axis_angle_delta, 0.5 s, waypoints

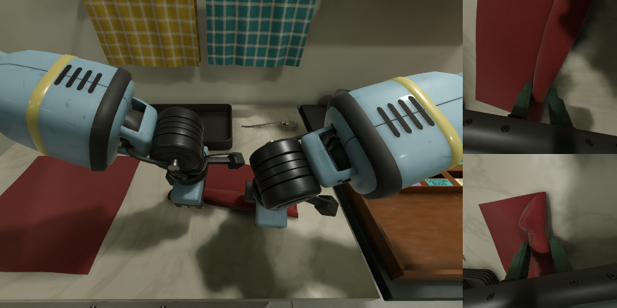R 460 -73 824, 37 -4 -93, -92 9 -38, 32. L 484 73 818, 20 -2 -98, -98 9 -20, 27. Base. Head 0 45. Camera 226 0 1209, 71 0 -71, 0 -100 0

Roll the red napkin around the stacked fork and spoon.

right position: 0.2 0.0 -0.2; rotation: -0.23 0.78 -0.58 0.2; gripper: 2.5
left position: 0.2 0.1 -0.2; rotation: 0.00 -0.10 -1.00 0.3; gripper: 1.8
base: 0.0 0.0 0.0
